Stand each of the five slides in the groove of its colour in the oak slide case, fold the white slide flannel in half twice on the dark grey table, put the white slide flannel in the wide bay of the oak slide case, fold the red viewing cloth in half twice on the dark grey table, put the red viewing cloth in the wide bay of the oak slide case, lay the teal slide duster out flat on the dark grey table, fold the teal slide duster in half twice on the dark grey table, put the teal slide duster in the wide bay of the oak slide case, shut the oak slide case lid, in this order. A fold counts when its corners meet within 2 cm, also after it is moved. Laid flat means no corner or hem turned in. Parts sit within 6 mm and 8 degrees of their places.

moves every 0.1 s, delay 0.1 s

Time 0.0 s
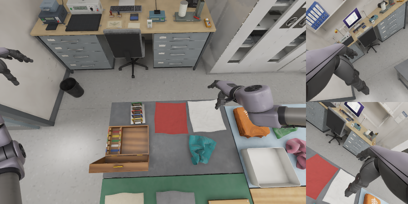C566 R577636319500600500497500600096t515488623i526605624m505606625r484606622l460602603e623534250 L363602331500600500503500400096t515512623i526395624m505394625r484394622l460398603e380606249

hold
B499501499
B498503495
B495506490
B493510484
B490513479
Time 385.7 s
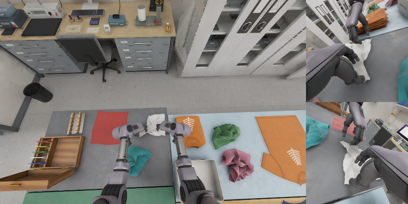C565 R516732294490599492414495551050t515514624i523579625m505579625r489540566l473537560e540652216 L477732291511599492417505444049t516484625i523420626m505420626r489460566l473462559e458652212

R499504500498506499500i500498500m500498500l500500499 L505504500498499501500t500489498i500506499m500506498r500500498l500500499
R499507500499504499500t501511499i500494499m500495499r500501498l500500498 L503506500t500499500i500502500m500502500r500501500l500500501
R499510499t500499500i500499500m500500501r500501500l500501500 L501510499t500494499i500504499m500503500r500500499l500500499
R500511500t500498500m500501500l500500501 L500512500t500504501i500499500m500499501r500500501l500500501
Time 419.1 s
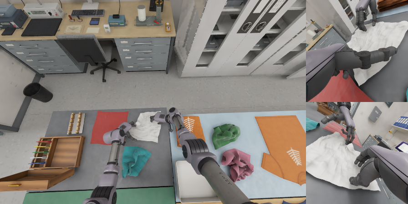C565 R503739314473596500409474533043t516518625i523576625m505576625r489540566l473538560e544638256 L453740297507600497449500414074t608486578i526398625m505396625r490473585l473462559e448653209

L502500508r500499497
Rt499496500 L501500502500498500500r500499497
Lr500499497
Lr500499497
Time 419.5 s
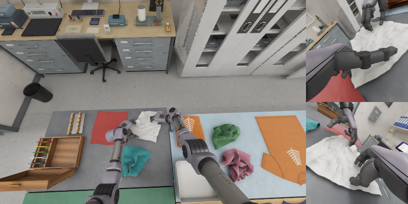C565 R503739314473596500409474533043t515518624i523576625m505576625r489540566l473538560e544638256 L454740301506600497456500410074t608486578i526398625m505396625r490472580l473462559e450653212

L500500500r500499497
Lr500499497
L500502500r500499497
L500503498500501500500r500499497
L499502493500503500500
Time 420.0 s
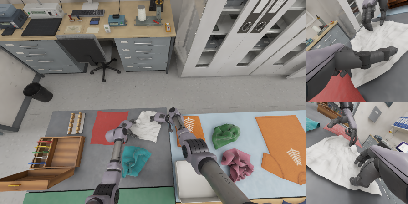C565 R503739314473596500409474533043t515517624i523576625m505576625r489540566l473538560e544638256 L454740301506600497456500410074t608486578i526398625m505396625r490470575l473462559e450653212

L499501488500505500500
L499501485500505500500
L499501485500505500500
L499501485500506500500
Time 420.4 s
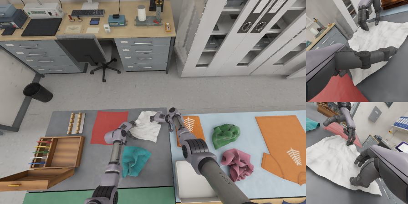C565 R503739314473596500409474533043t515517624i523576625m505576625r489540566l473538560e544638256 L453740297506600497451500413074t608486578i526398625m505396625r490469573l473462559e449653209

L499501485499506500500
Rt499496501 L499501485499505500500
L498501485500505500500
L499501485500506500500
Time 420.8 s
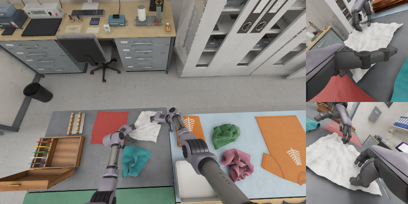C565 R503739314473596500409474533043t515517624i523576625m505576625r489540566l473538560e544638256 L453740291506600497445500417074t608486578i526398625m505396625r490469573l473462559e447653204

L499501486499506500500
Rt499496500 L499501486499506500500
L498501485499506500500
L499501485499506500500
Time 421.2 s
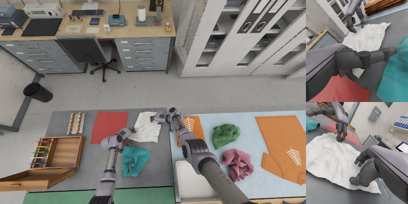C565 R503739314473596500409474533043t515518625i523576625m505576625r489540566l473538560e544638256 L452740285505600496437501422074t608486578i526398625m505395625r490469573l473462559e445653200

L499501486500505500500
L499501491500503500500
hold
hold
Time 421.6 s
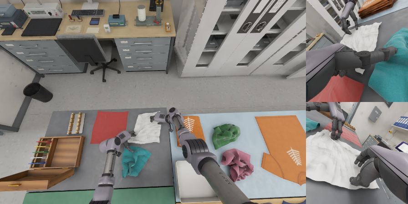C565 R503739314473596500409474533043t515518624i523576625m505576625r489540566l473538560e544638257 L452740280505600496432501427074t608486578i526398625m505395625r490469573l473462559e444653197

hold
L499493500499502500500
L498486501499504500500
L498486503499506500500
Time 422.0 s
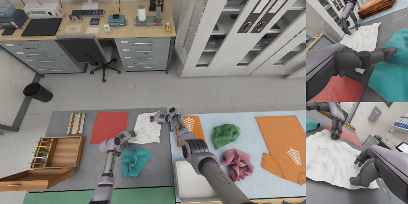C565 R503739314473596500409474533043t515518624i523576625m505576625r489540566l473538560e544638256 L452740279505600496431501427074t608486578i526398625m505396625r490469573l473462559e443653197

L500490505499507500500
L504494508499507499500
L508496510499508499500
L512497512499509500500
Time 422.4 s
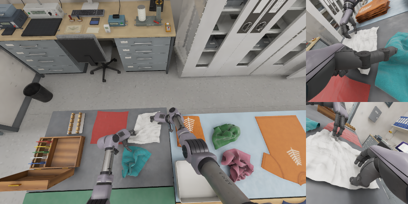C565 R503739314473596500409474533043t515518624i523576625m505576625r489540566l473538560e544638256 L452735282505600494424500435074t608486578i526398625m505396625r490469573l473462559e442653199

L516497515500508500500
L521498517499508499500
L524498518499508499500
L526498519500508500500
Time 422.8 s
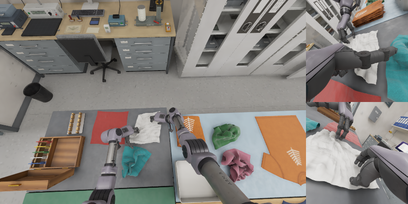C565 R503739314473596500409474533043t515518624i523576625m505576625r489540566l473538560e544638256 L458734288505600492417500445074t608486578i526398625m505396625r490469573l473462559e446653208

L527499519500507500500
L526500518499506500500
L524500516499505499500
L514500508
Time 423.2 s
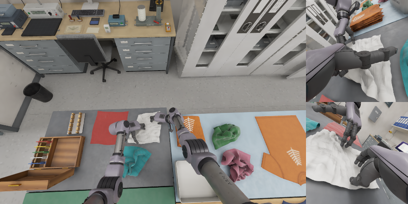C565 R503739314473596500409474533043t515518624i523576625m505576625r489540566l473538560e544638256 L470733296504600491411500454074t608486578i526398625m505396625r490469573l473462559e454651220

L504500502500501500500
hold
hold
hold
